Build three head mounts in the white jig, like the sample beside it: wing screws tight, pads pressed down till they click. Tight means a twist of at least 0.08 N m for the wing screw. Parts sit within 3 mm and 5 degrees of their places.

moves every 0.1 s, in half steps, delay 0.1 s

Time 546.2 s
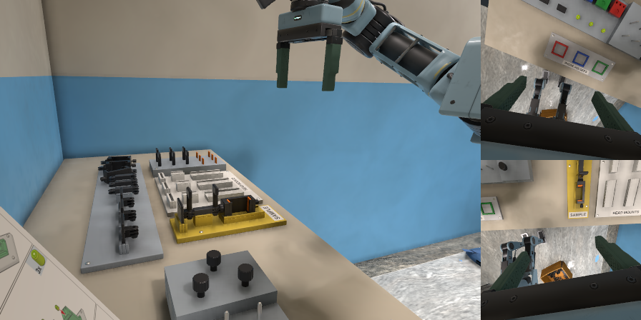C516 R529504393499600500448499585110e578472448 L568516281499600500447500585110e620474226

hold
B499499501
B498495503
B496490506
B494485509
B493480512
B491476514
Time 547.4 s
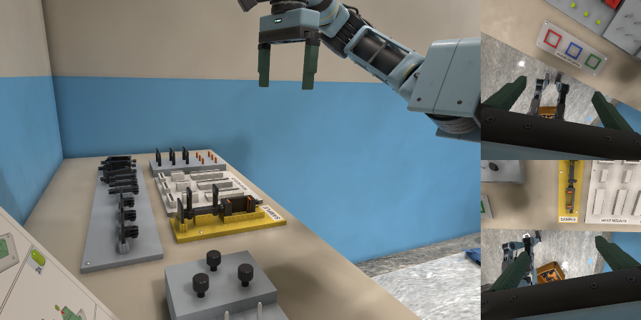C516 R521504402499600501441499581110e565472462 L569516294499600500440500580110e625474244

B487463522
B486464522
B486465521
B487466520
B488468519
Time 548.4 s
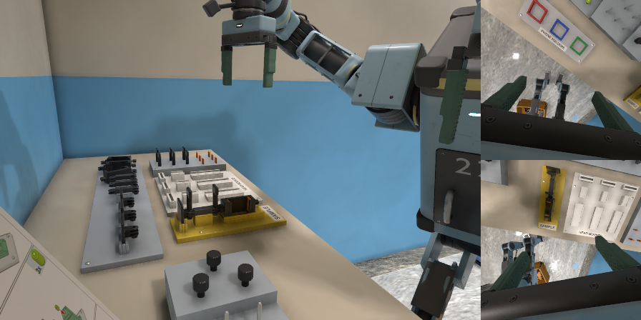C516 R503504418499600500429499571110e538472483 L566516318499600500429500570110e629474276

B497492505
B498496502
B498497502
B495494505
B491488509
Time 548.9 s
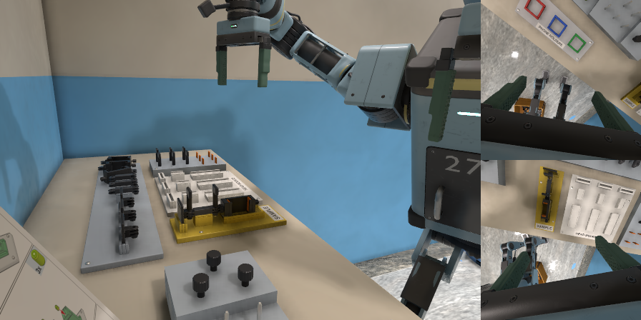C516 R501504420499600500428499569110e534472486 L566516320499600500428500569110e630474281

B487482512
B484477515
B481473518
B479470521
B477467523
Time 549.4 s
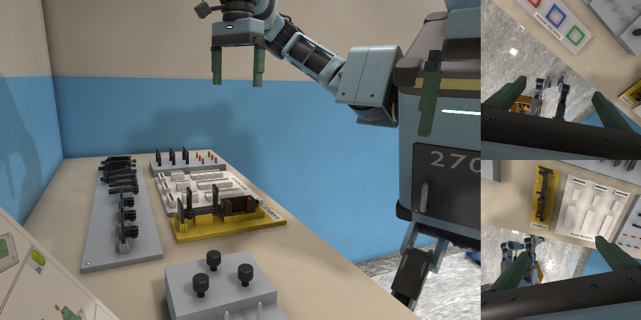C516 R497504425499600500425499566110e528472492 L567516329499600500424500565110e633474292

B475465524
B475464524
B475464525
B475464525
B476466524
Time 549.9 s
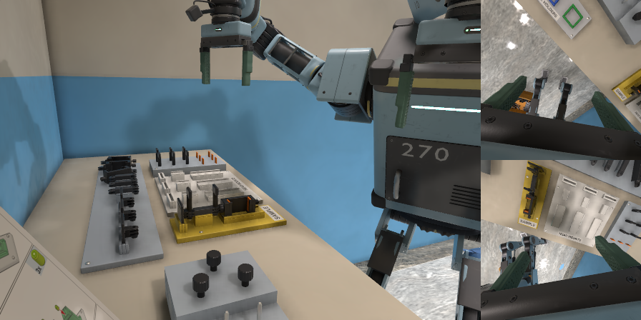C516 R490504436499600500418499558110e511472507 L569516347499600500418500557110e639474320

B477468522
B479471520
B482474517
B485479515
B488483512
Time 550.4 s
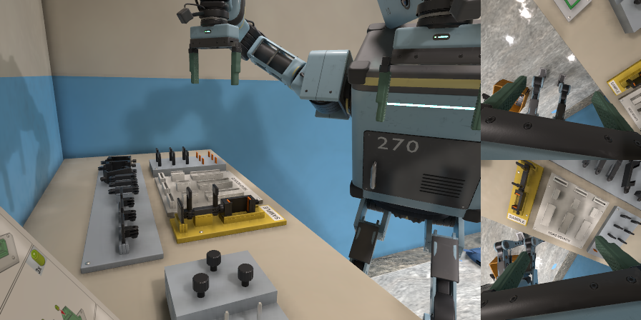C516 R483504444499600500414499551110e500472515 L569516362499600500414500551110e640474338

B492488508
B496494504
hold
hold
hold
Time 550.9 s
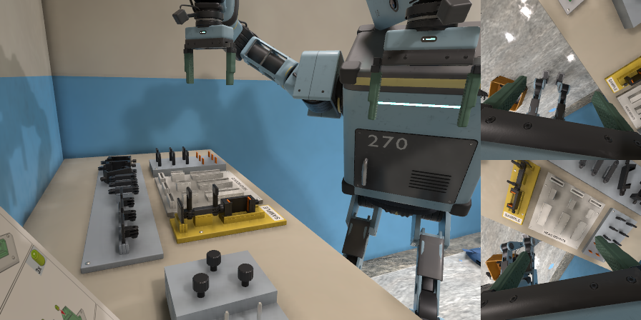C516 R481504445499600500413499550110e497472517 L569516365500600500413500549110e641474342

hold
hold
R493502482500504500460
R483508460500510500460
R473524436500518500460
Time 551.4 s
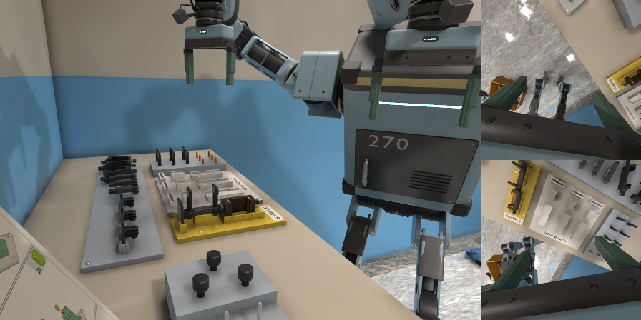C516 R480504444499600500414499551105e497471516 L569516365500600500413500549110e641474342

R466540421500522500468
R463550415499524501500
R463554415499524501500
R462556417499524501500
R462558417497522500500
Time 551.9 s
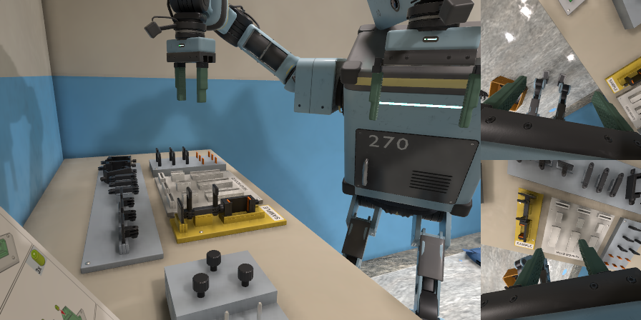C516 R471515423499600501425499566058e493462497 L569516365500600500413500549110e641474342

R463558418497522500500
R463558418499524501500
R463560418499522501500
R463562418497522503500e484532411
R463562421497522503500e479550417
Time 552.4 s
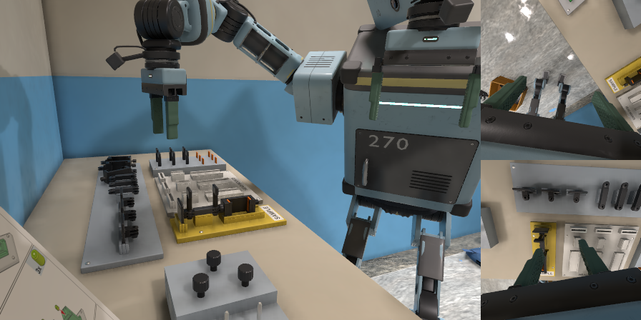C516 R460532398499600500442499582058e488465466 L569516365499600500413500549110e641474342

R463562421499522501500e477566421
R464564422499522501500e484568419
R466568427499520501500e493572422
R470564439499518501500e496572434
R476556456499514501500e498562448
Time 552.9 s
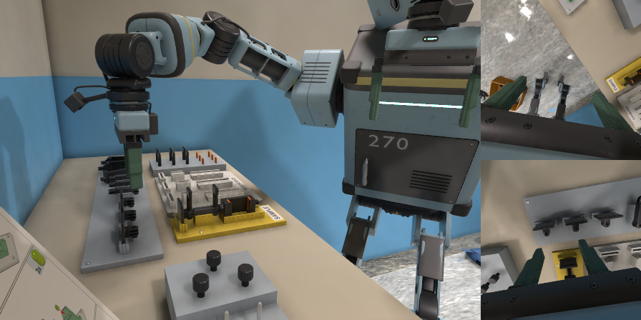C516 R451551376498600500459500591058e484484444 L569516365500600500413500549110e641474342

R486536475
R494518492499502501500
hold
hold
hold
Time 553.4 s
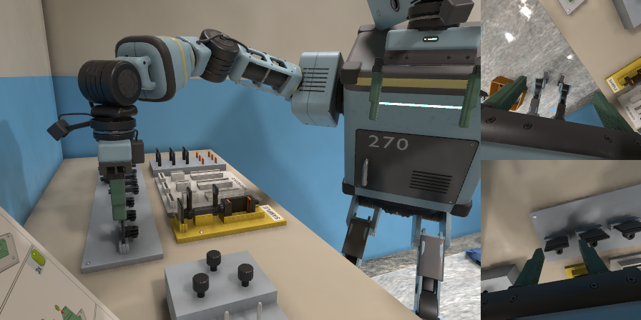C516 R449557372498600499464500593058e485489440 L569516365499600500413500549110e641474342

R503502497
R504506496
R506508494499498501500
R503510494
R501520496
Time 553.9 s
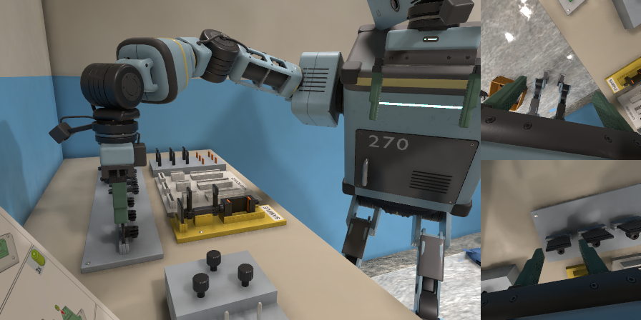C516 R450559371497600499463500593058e485489440 L569516365500600500413500549110e641474342

R501532499
R500528500
R499518501
R500508500
hold
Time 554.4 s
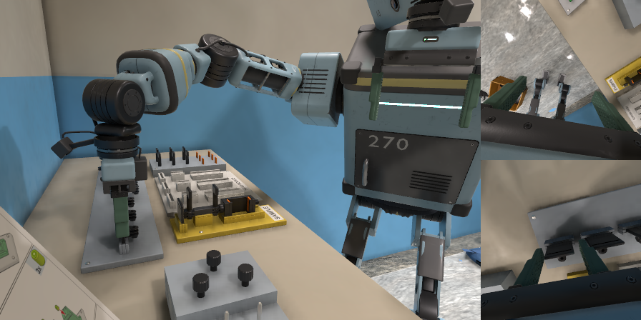C516 R450565370497600498463500593058e484492439 L569516365500600500413500549110e641474342

hold
R500500500500500500460
R500500500500500500460
R500500500500500500460
R500500503500500500490
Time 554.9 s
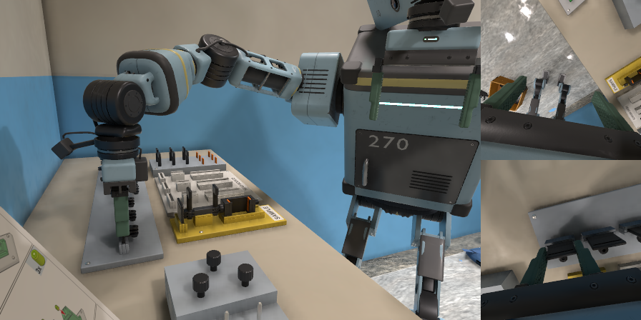C516 R450565370497600498463501593045e484492439 L569516365499600500413500549110e641474342

R500500503500500500490
R499500501500500500490
hold
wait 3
R500494503
R500484503
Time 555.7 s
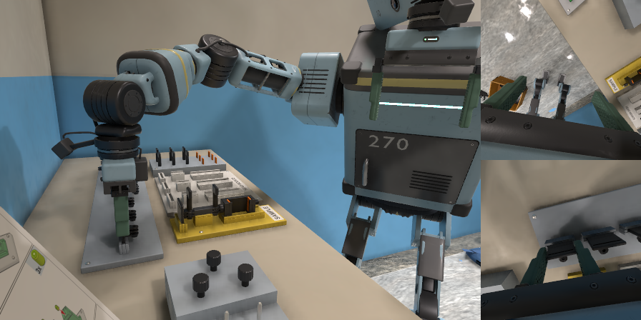C516 R450565370497600498463501593045e484492439 L569516365499600500413500549110e641474342

R499472501
R500464506
R506460523
R511458542
R519466572501500499500
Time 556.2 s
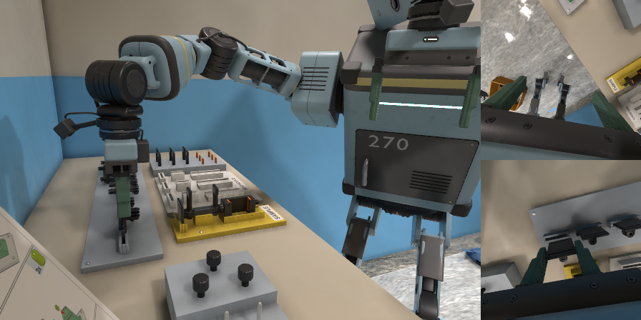C516 R451555375497600498463501593045e483485446 L569516365500600500413500549110e641474342

R524480595
R527492603
R527500606503500497500
R527508606
R527514600
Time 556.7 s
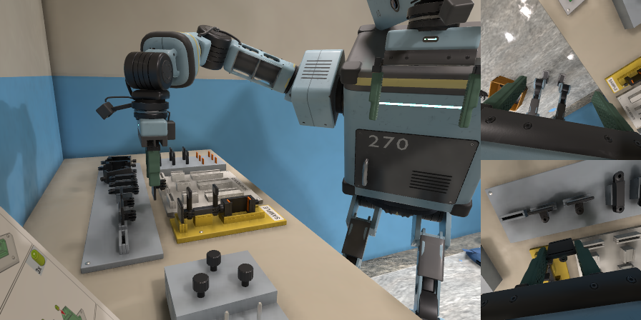C516 R458553403498600499463500593045e479482477 L569516365499600500413500549110e641474342

R523524582
R516530561503500497500
R507524533
R501512510
R500504500500500500500
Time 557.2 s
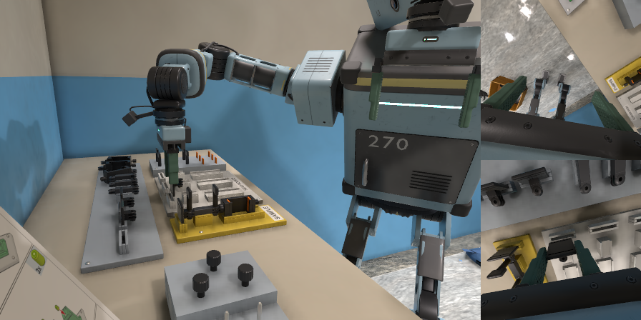C516 R461558417499600500463499593045e479489491 L569516365500600500413500549110e641474342

hold
hold
hold
R497502503
R496506504501498501500
R497510503
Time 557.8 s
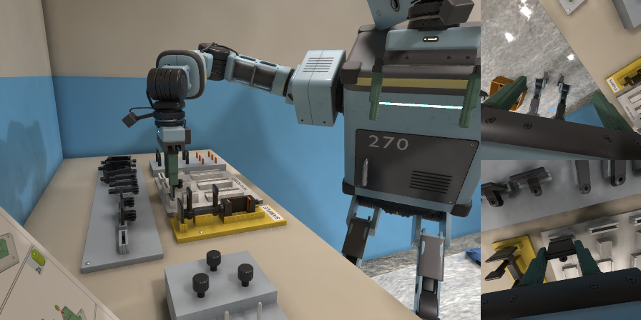C516 R461559417499600501463499593045e478490491 L569516365500600500413500549110e641474342

R499510501
R500510500
R500512500
R501514501
R501518501
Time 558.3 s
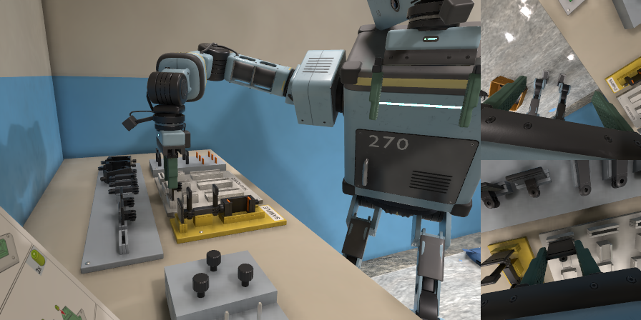C516 R460561418498600501462498593045e478490491 L569516365499600500413500549110e641474342

R499498499
R501486499
R501492499
hold
hold
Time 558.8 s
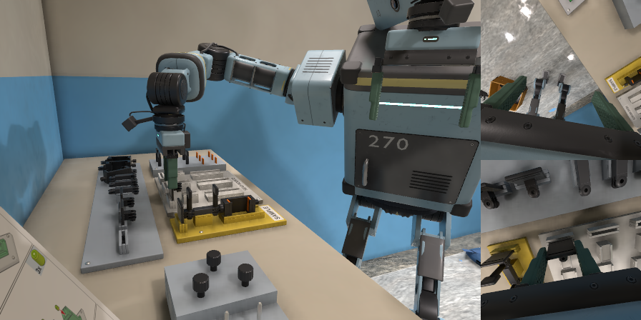C516 R460561418498600501462498593045e478490491 L569516365500600500413500549110e641474342

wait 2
R503504497
R503510497
R503512500
R503512500
R503512500
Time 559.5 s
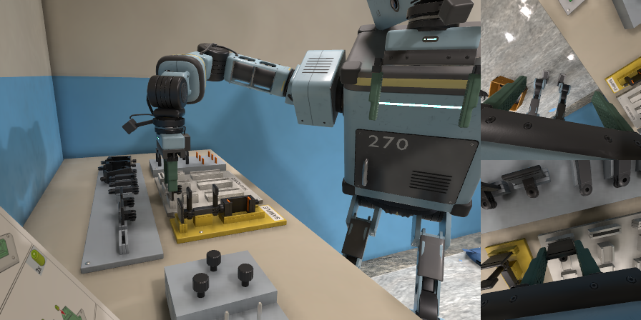C516 R460563418498600501463498593045e478490490 L569516365500600500413500549110e641474342

R503510497
hold
hold
R500500500500500500500
hold
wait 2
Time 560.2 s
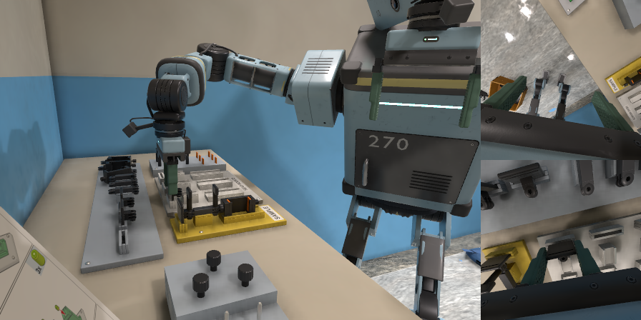C516 R460565417498600502463498593045e478490490 L569516365500600500413500549110e641474342

R500500500500500500511
hold
hold
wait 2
R501494499
R501488499499500499500
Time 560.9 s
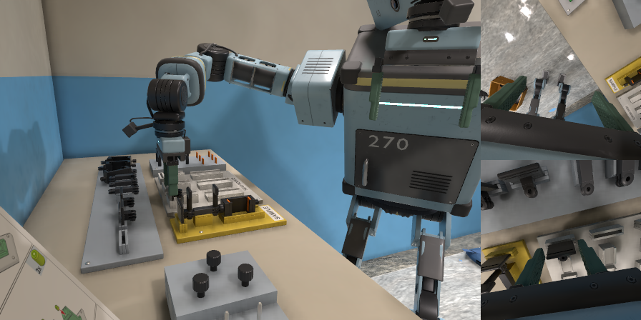C516 R460565418498600502463498593056e478490490 L569516365500600500413500549110e641474342

R501476499
R500466500
R491462486
R482468465
R467476442
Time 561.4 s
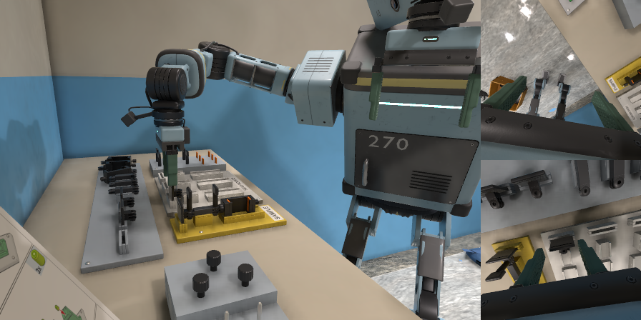C516 R460558416498600501463499593056e479488490 L569516365499600500413500549110e641474342

R456482422499500501500
R450490408
R449498407499500501500
R456508419497500503500
R467518439
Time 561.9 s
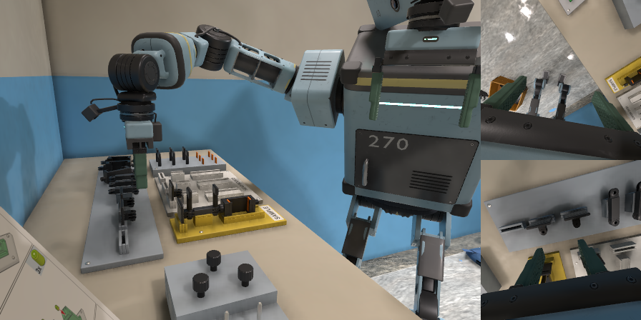C516 R447553392498600500463499593056e480483459 L569516365500600500413500549110e641474342

R480518466
R491512489
R497506500
hold
hold
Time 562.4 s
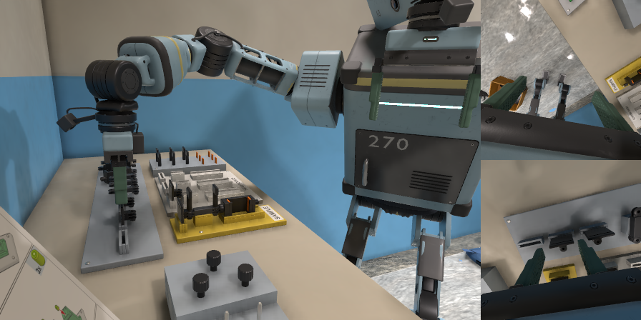C516 R444557386497600499463500593056e481485453 L569516365500600500413500549110e641474342

hold
R499508499
R497518500
R497528500
R500534500
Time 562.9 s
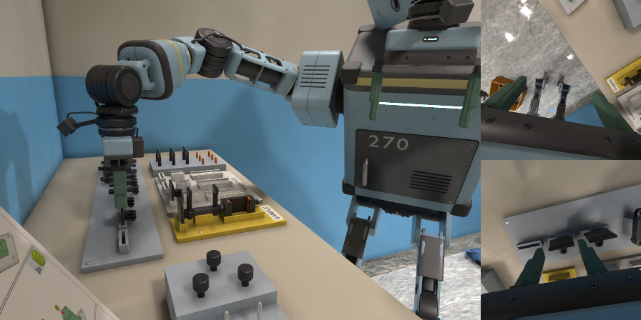C516 R443560386497600499463500593056e480487453 L569516365499600500413500549110e641474342

R501530501
R500518500
R500508500
hold
hold
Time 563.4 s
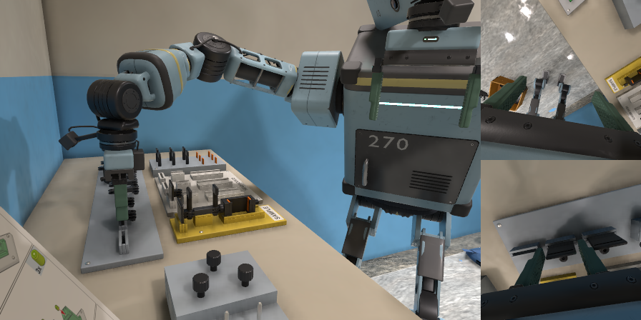C516 R444565386497600499463500593056e480489452 L569516365500600500413500549110e641474342

R500500500500500500460
R500500500500500500460
R500500500500500500460
R500500500500500500490
R500500500500500500490
R500500500500500500490
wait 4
R500492500
R500484500
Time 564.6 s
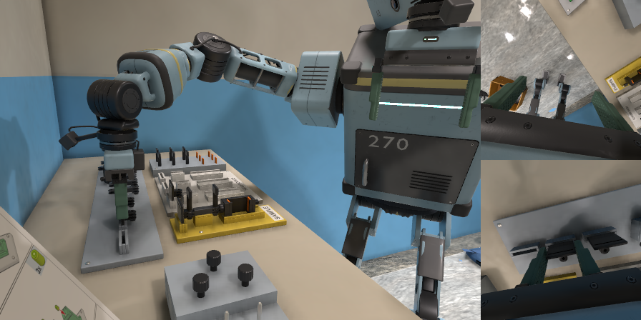C516 R444564386497600499463500593045e480489452 L569516365500600500413500549110e641474342

R500474500
R500466503
R503460517
R509462537
R513468561
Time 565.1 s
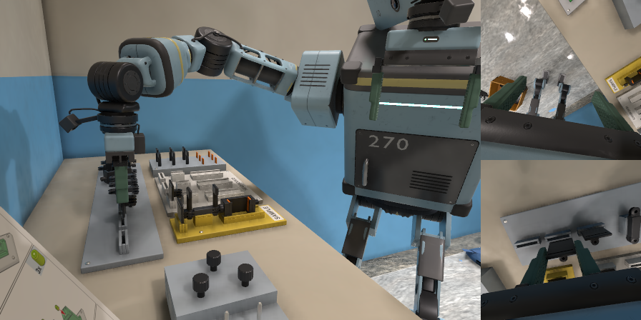C516 R444556389497600499463500593045e480485455 L569516365500600500413500549110e641474342

R516478583
R517488593501500499500
R517494593
R517500593503500497500
R519506595
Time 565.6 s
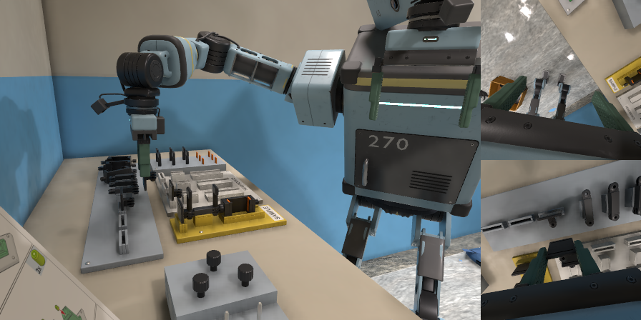C516 R449552415497600499463500593045e479485486 L569516365499600500413500549110e641474342

R519512595
R517516590501500499500
R513524572
R509530551
R503522528501500499500
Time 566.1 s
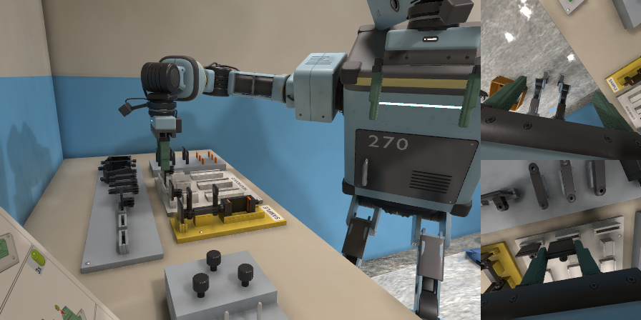C516 R453556435498600499463500593045e481504506 L569516365499600500413500549110e641474342

R500512508
R499504501
hold
hold
R500502500
R499504501500502500500
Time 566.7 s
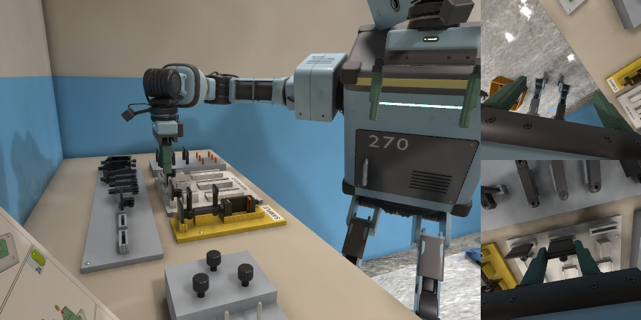C516 R453559437499600500463499593045e482511509 L569516365499600500413500549110e641474342

R497508503
R497510503
R499510501
R500510500
R500512500
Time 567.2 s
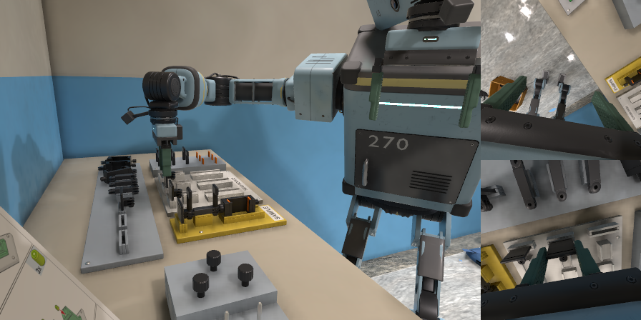C516 R452561438499600500464500593045e482513509 L569516365500600500413500549110e641474342

R500512500
R500510500
R500510500
R500512500
R500508500
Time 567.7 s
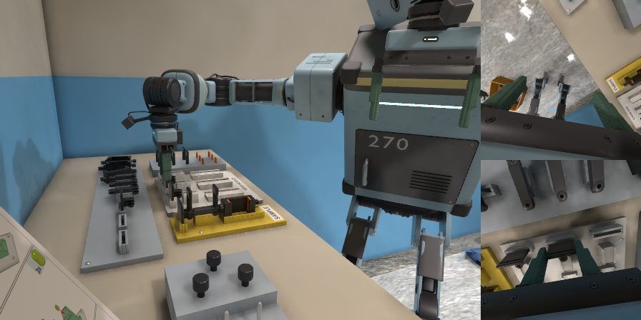C516 R452564438499600500464499593045e482513509 L569516365500600500413500549110e641474342

hold
R500500500
hold
R500500500503500500511
hold
R500500500500500500500
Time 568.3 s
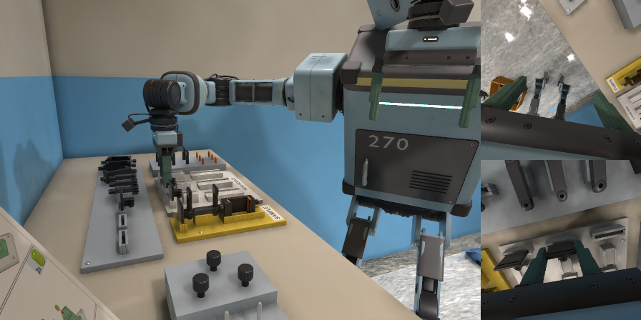C516 R452565438499600501464499593053e482512509 L569516365500600500413500549110e641474342

R500496500
R500488500
R500476500
R500464500
R494460486500500500503
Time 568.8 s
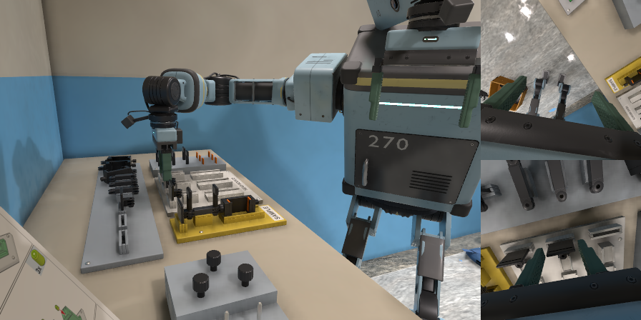C516 R452561438499600501464499593056e482512509 L569516365500600500413500549110e641474342

R483466463e489418466
R472472438e486394432
R462480414499500501500
R456488400
R455496398497500503500
